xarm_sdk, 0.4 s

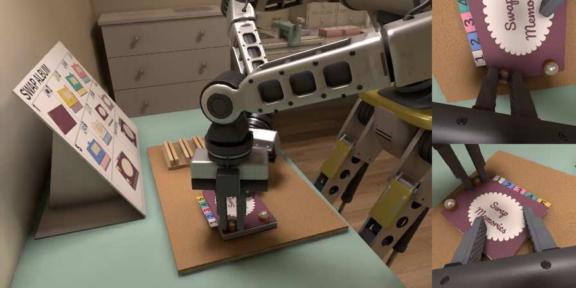R 488 165 41, 57 63 -53, 74 -67 0, 48. L 522 257 41, 0 1 -100, -92 39 0, 16. Base. Camera 651 676 404, -23 -86 -45, -96 28 -5
right.set_servo_cartesian([488.3, 165.1, 41.1, 179.8, -57.8, 48.0])
right.set_gripper_position(371)
left.set_servo_cartesian([521.9, 256.9, 40.7, 179.9, 0.4, -113.1])
left.set_gripper_position(124)
base.move(0.0, 0.0, 0.0)

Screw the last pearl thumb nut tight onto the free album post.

right.set_servo_cartesian([486.0, 163.8, 29.0, 179.9, -56.1, 48.0])
left.set_servo_cartesian([522.2, 257.8, 39.7, 179.9, 0.1, -166.2])
left.set_gripper_position(0)
base.move(-0.1, 0.0, 0.0)
